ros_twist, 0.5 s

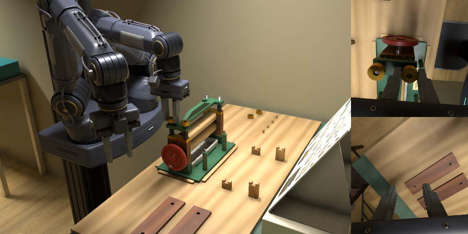R 417 -385 217, 0 0 -100, 50 86 0, 41. L 402 -124 208, 0 0 -100, -100 1 0, 25. Base. Camera 995 -989 691, -50 76 -42, 84 54 -5

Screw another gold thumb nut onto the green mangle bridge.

right_twist: {linear: {x: 0.000, y: 0.000, z: 0.000}, angular: {x: 0.00, y: 0.00, z: 0.00}}
right_gripper: {position: 0.041}
left_twist: {linear: {x: 0.000, y: 0.000, z: 0.004}, angular: {x: 0.00, y: 0.00, z: 0.00}}
left_gripper: {position: 0.036}
cmd_vel: {linear: {x: 0.000, y: 0.000}, angular: {z: 0.000}}
